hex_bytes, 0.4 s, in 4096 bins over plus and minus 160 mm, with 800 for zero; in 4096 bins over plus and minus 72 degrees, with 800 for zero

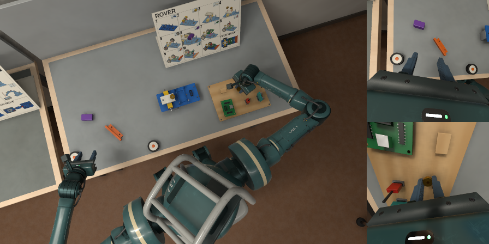R 293 1183 381, 0 100 -1, -59 1 81, 22. L -410 1034 39, -6 79 62, 100 0 9, 50. Base. Camera 2008, 0 99 17, 100 0 0

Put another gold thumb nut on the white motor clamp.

8E88705EA7FE7FE747FE28008008008008008008AE800800800
